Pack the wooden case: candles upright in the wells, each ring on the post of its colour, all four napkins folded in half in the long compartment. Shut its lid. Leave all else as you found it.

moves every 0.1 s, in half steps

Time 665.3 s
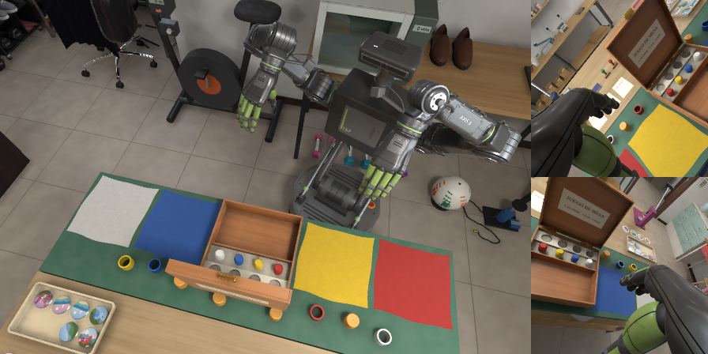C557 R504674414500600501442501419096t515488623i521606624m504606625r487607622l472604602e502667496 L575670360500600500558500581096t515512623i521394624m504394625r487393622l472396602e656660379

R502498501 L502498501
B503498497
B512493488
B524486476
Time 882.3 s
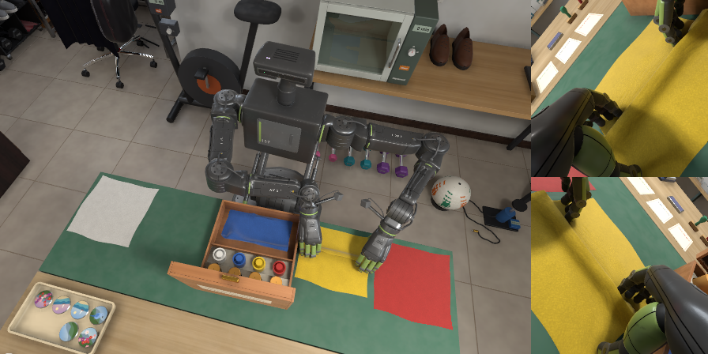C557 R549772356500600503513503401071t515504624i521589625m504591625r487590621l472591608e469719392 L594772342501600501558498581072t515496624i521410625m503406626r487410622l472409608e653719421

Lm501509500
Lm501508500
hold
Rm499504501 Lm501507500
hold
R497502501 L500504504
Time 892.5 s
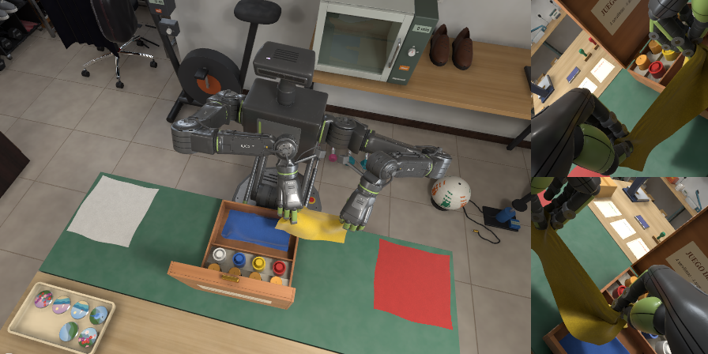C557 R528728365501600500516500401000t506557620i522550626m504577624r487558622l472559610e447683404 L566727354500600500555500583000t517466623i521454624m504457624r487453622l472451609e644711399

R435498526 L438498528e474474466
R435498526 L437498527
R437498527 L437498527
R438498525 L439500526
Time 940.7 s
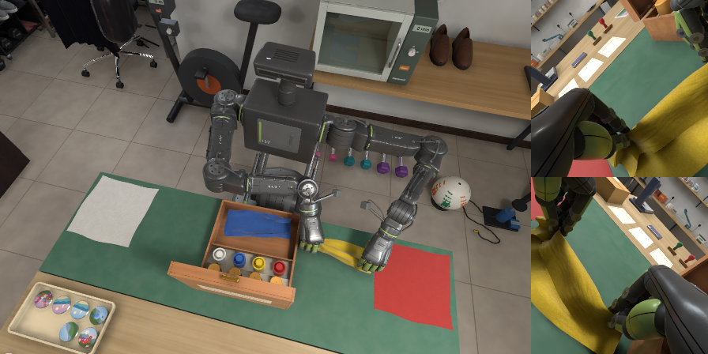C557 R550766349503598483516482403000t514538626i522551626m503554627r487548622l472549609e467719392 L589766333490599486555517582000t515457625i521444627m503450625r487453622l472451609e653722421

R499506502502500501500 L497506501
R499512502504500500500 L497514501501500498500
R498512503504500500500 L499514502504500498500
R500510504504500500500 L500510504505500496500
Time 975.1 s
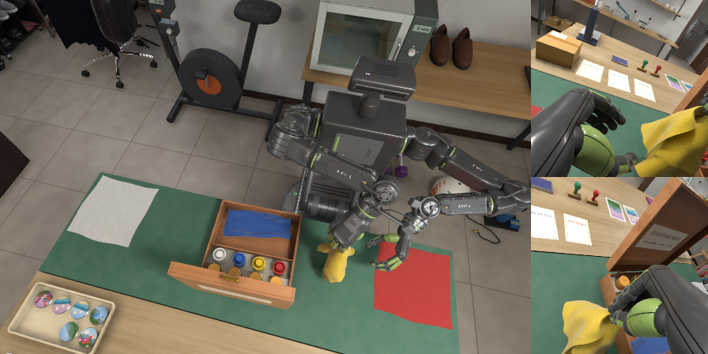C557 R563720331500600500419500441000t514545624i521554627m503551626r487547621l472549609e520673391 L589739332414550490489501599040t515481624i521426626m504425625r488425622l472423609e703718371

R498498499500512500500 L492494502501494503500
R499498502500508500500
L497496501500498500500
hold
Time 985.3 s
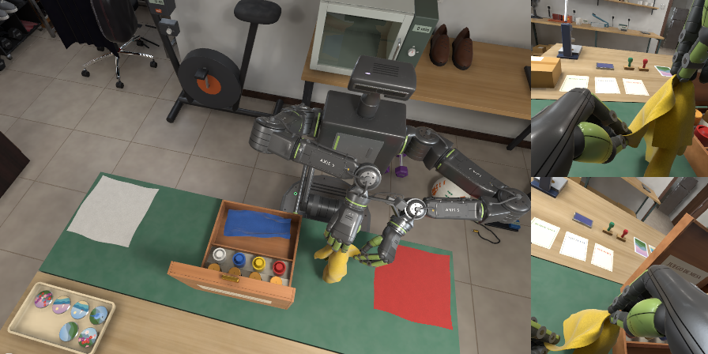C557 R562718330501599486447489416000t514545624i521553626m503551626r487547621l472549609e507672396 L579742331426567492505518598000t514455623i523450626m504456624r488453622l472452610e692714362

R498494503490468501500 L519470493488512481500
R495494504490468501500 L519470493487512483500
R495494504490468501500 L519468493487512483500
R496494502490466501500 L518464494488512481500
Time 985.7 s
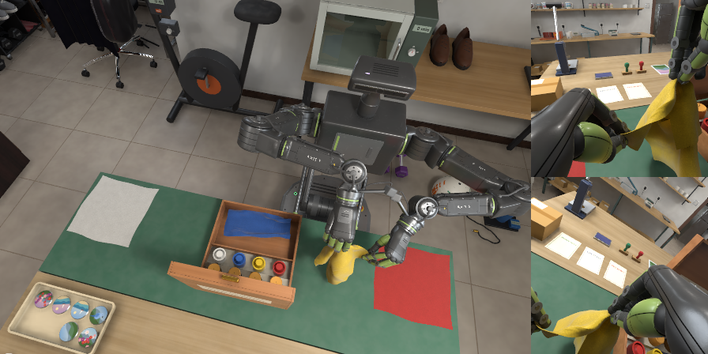C557 R562717330505598479472481406000t513545624i521553626m503551626r487547621l472549609e498676399 L584735329436576491518526595000t514454623i523450626m503456624r488453622l472452610e696708365

R496492502488466500500 L515462495488512481500
R496492502488466500500 L514464492488512481500
R496494502490466501500e466518521 L513464494488512481500
R496494502489468503500 L512462496487512483500e500470512
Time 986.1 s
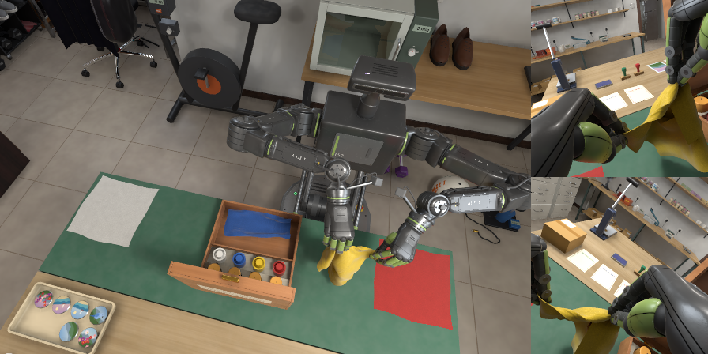C557 R562716330510596474497474404000t513545624i521552626m503552626r487547621l472549609e490680403 L588728327446584489530531590000t513454623i523450626m503455624r488453622l472452610e697702368

R498494503489468503500 L509462496487512483500
R498492503490468501500 L506464494487510483500t506472485
R495494501491472499500 L505468496488510481500
R495494501491476499500 L504468498489510484500
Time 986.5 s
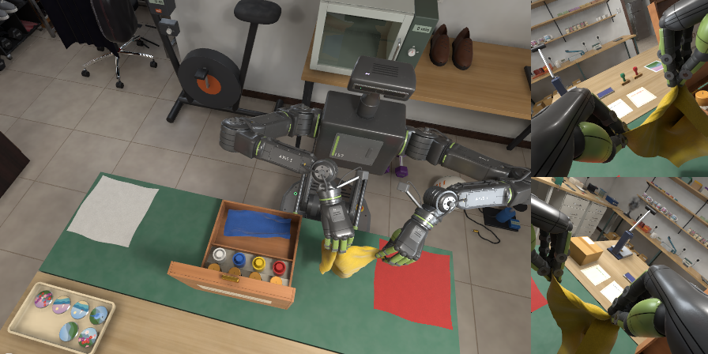C557 R561715330516594470518467407000t512545624i521551626m503552626r487547621l472549609e483685407 L590721325457589485541534584000t513453623i523450626m503455624r488453622l472452610e696696369

R496494502496486500500 L504470498490510485500
R498494503 L504472498490510485500
R499494502 L501476498489508487500
R497494501 L500478500491508488500
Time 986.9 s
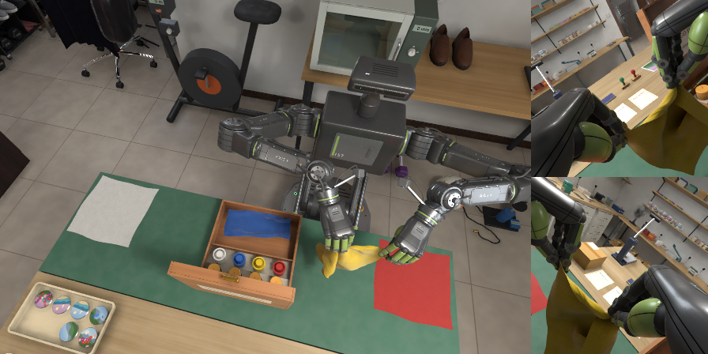C557 R562714330518593469522466409000t512545624i521551626m503552626r487547621l472549609e482686408 L590716324465592481551535579000t513453622i523449626m503455624r488453622l472452610e695693369

L500480500493506489500
R496496502 L501482498494506491500
R496496502 L502486501494504494500
L502490501496504495500
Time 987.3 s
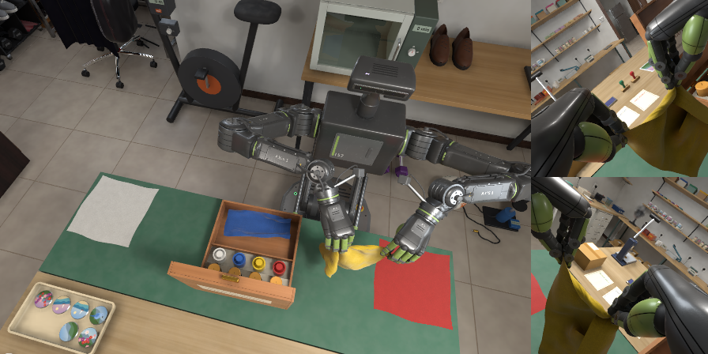C557 R561713330518593469522466409000t512545624i521551626m503553626r487547621l472549609e482686408 L590713324470593479556535575000t514453622i523449626m503455624r488453622l472452610e693691369

L502492501498502496500
L500494500498502496500
hold
hold
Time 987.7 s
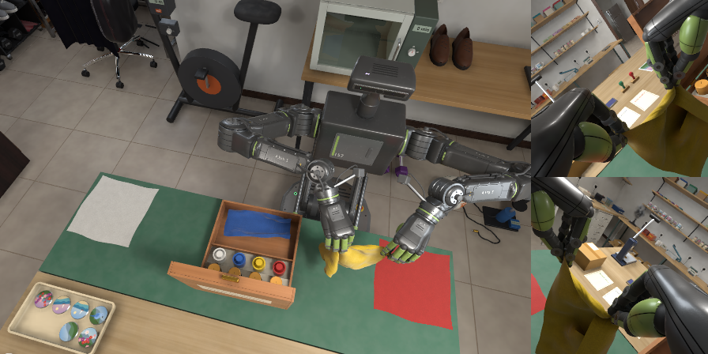C557 R561713330518593469522466409000t512545624i521551626m503553626r487547621l472549609e482686408 L590712324471593478558535574000t514452622i523449626m503455624r488453622l472452610e692690369

hold
hold
hold
hold
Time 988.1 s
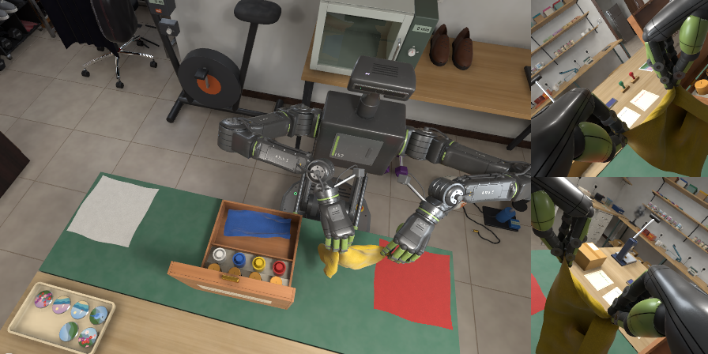C557 R561713330518593469522466409000t512545624i521551626m503553626r487547621l472549609e482686408 L590712324471593478558535574000t514452622i523449626m503455624r488453622l472452610e693690369

hold
hold
hold
hold
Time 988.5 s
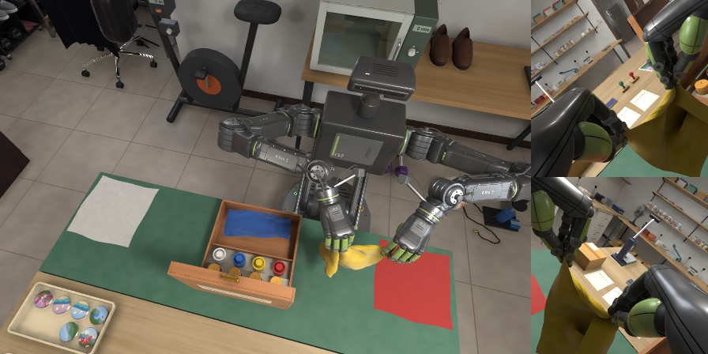C557 R561713330518593469522466409000t512545624i521551626m503553626r487547621l472549609e482686408 L590712324471593478558535574000t514452622i523449626m503455624r488453622l472452610e693690369

R497498501501502494500 L498482503503498507500
R496498500503502488500 L491464506506498513500e500490504
R495498501506504483500 L486454508507500516500e497486505
R496496502505504480500 L483450508507500516500
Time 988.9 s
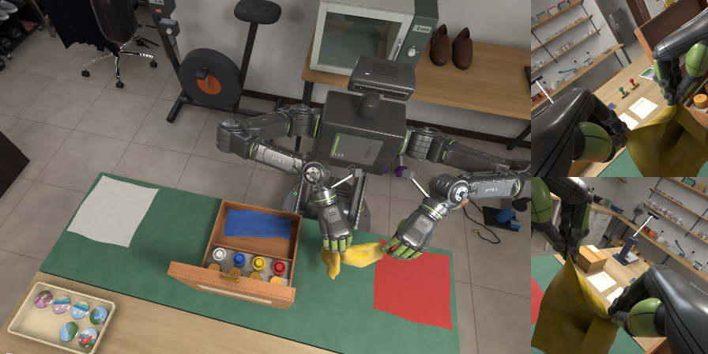C557 R561713330526592471517466407000t512545624i521551626m503552626r487547621l472549609e480688408 L588705325463591482554537575000t514453622i523449626m503455624r488453622l472452610e692688369

R497498501505502480500 L483448508508498517500
R498500499505502480500 L485448510507498519500
R500498500506502478500 L485448510507500519500
R499498502505502480500 L486448508507500519500
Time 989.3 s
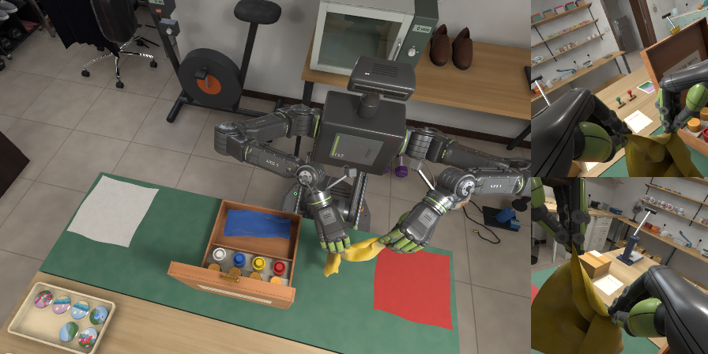C557 R562712329541588475511468406000t512545624i521551626m503553626r487547621l472549609e478692409 L584695326452587487549539578000t513453623i523450626m503455624r488453622l472452610e691686369

R499500502503502483500 L487454506507498516500
R499502502503502488500 L491466506504498512500
Rt507526485 L494482506
hold
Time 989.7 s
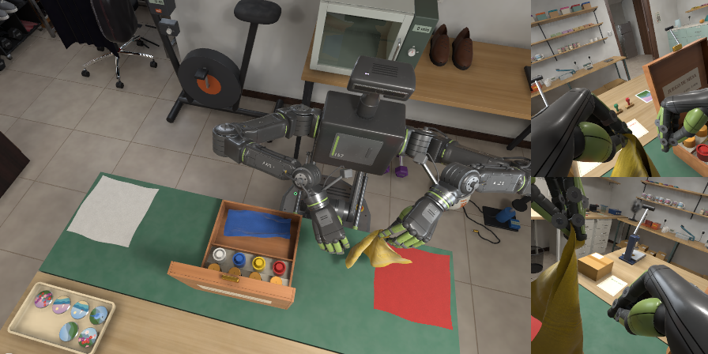C557 R562713329547585476507469405000t512551622i521548625m503552626r487547621l472549609e477694409 L582689327446584488545540580000t513453623i523450626m503455624r488453622l472452610e690685369

hold
Rt504503499i499497499m502496498r500503500l501504500
hold
Rt504503499
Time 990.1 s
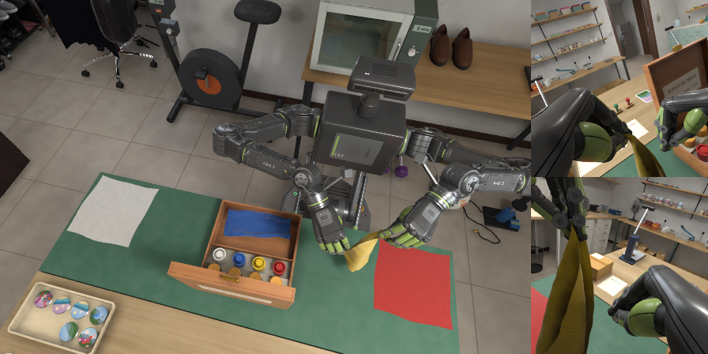C557 R562713329546585476507469405000t512548623i521551626m504553626r487550621l473553609e477694409 L582689327446584488545540580000t513453623i523450626m503455624r488453622l472452610e689685369

Rt503502498i500496498m500496498
Rt502498499i501501500m499501499r500504501l499503501
Rt502482501i502517503m499512501r500516502l498513502
Rt502472502i502529502m499523501r499526501l498526501
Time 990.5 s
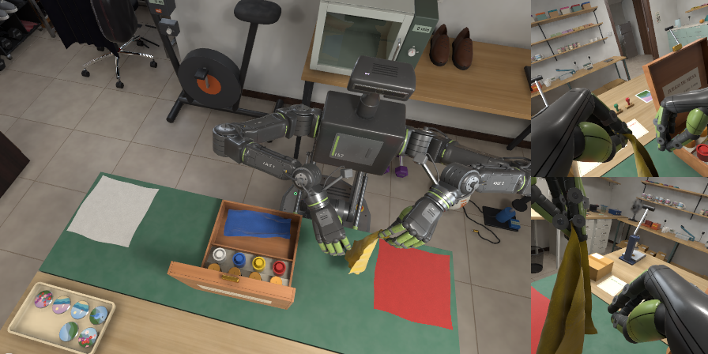C557 R562713329546585476507469405005t513539623i522560627m503559627r487560623l471561610e477694409 L582689327446584488545540580000t513453623i523450626m503455624r488453622l472452610e689685369

Rt501466501i501528500m500523500r500527500l500524500
Rt500477500i499517498m501514499r501516499l501516499
Ri499508498m501511499r501508499l502509499
Ri499503499m501506499
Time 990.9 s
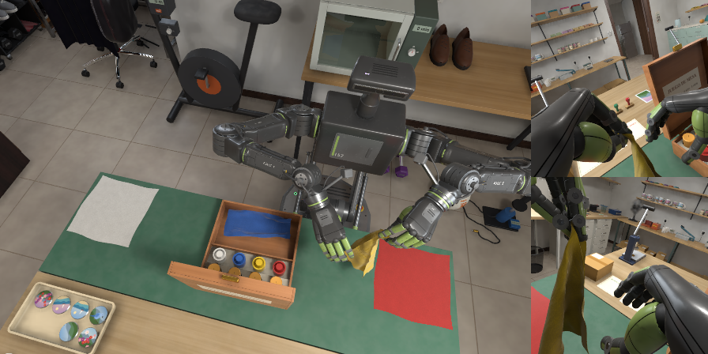C557 R562713329546585476507469405055t514511624i522582626m503581626r487582622l472584610e477694409 L582689327446584488545540580000t513453623i523450626m503455624r488453622l472452610e689685369

Rt501499500
Rt501500501i499499500
hold
hold
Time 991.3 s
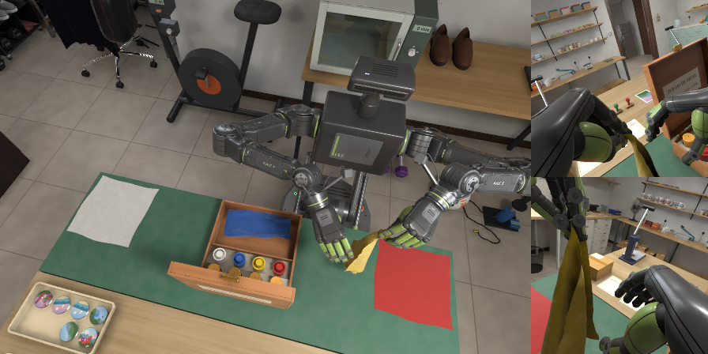C557 R562713329546585476507469405057t515511625i521582626m504582625r487583622l473585610e477694409 L582689327446584488545540580000t513453623i523450626m503455624r488453622l472452610e689685369

R499498502
R491502506502500497500 L501494503499500502500
R479508511503500490500 L500490504498500503500
R467512515506502487500 L499486506500498504500
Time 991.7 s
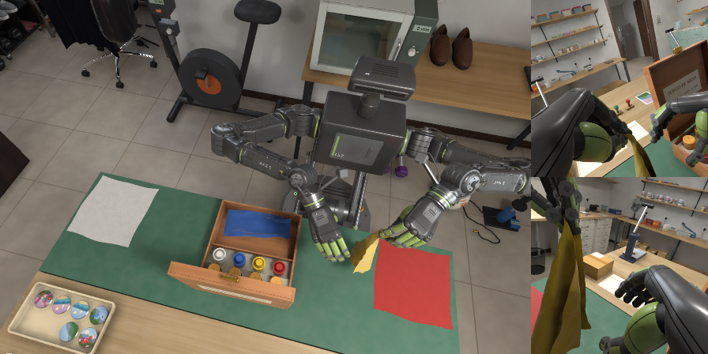C557 R559714330550583477506470405056t515511625i521582626m504583625r487583622l473585610e475696411 L582688327445583488545541580000t513453623i523450626m503455624r488453622l472452610e690685369

R460514516507502485500e472522534 L498482508499498506500
R459514517507502485500e473522537 L499482506499498506500
R461516518507502485500e474522538 L499482506499498506500
R461516518508502486500 L499482506499498506500
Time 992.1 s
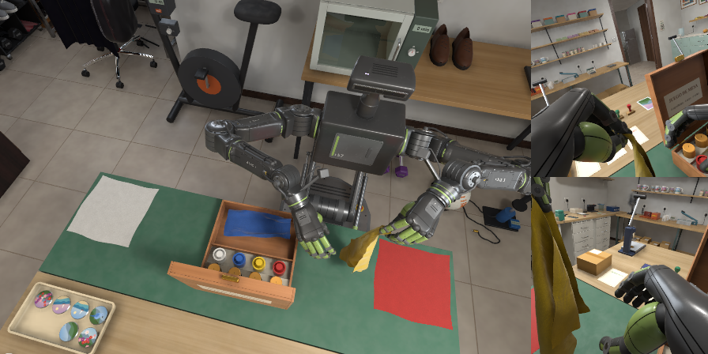C557 R551717334558579480501475403056t515511625i521582626m504583625r487583622l473585610e469701419 L581685328442580486541544580000t513453623i523450626m503455624r488453622l472452610e690685370

R459516517508502486500 L499482506497498505500
R465512516507502485500 L500484504497498505500
R473510514505502489500 L500488504e501492505
R485504510 L500492504501498503500
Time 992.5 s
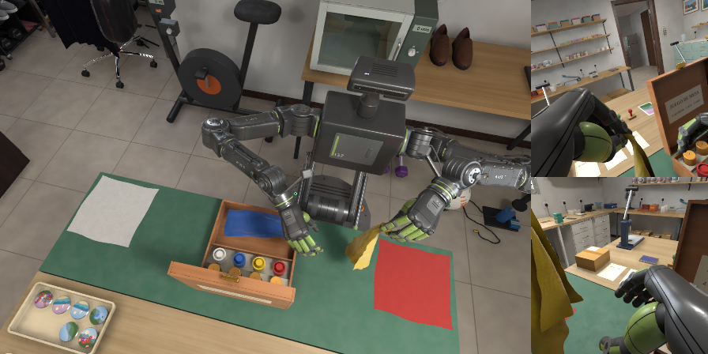C557 R544720337565574483497479402056t515511625i521582626m504583625r487583622l473585610e465706426 L581682329440578484539546580000t513453623i523450626m503455624r488453622l472452610e690684370

R495500504501500498500
L502498501500500500500
hold
hold
